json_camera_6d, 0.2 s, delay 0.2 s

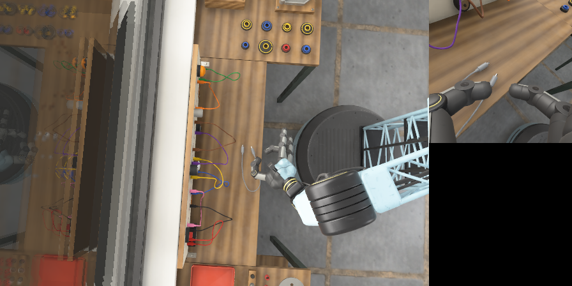R 184 46 1402, -45 -55 70, 73 -68 -6, 24, tips 0 -25 158, 30 124 157, 0 23 160, -30 124 157. Base. Camera 1467, 1 -9 -100
{"arm": {"position": [0.184, 0.046, 1.402], "rotation": [-0.507, -0.491, -0.709, 0.735, -0.676, -0.057], "gripper": 0.024, "thumb": [0.000, -0.025, 0.158], "index": [0.030, 0.124, 0.157], "middle": [0.000, 0.023, 0.160], "ring": [-0.030, 0.124, 0.157]}, "base": [0.000, 0.000, 0.000]}

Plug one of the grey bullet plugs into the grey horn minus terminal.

{"arm": {"position": [0.183, 0.058, 1.433], "rotation": [-0.492, -0.514, -0.703, 0.758, -0.650, -0.054], "gripper": 0.025, "thumb": [0.000, -0.025, 0.158], "index": [0.030, 0.124, 0.157], "middle": [0.000, 0.023, 0.160], "ring": [-0.030, 0.124, 0.157]}, "base": [0.000, 0.000, 0.000]}
